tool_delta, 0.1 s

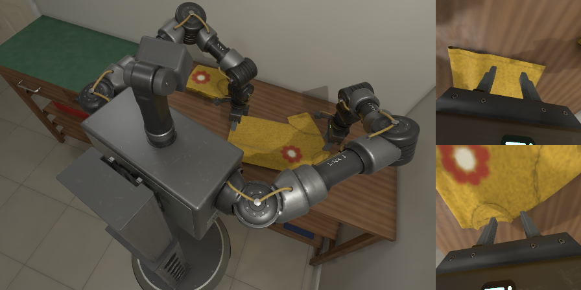R 487 874 585, 0 100 2, 24 -2 97, 50. L 113 875 676, 0 100 2, 23 -2 97, 50. Base. Camera 942, 4 84 54, 100 -4 0

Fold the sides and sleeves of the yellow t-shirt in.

R500525516502500500500 L500524516501500500500 B500500500
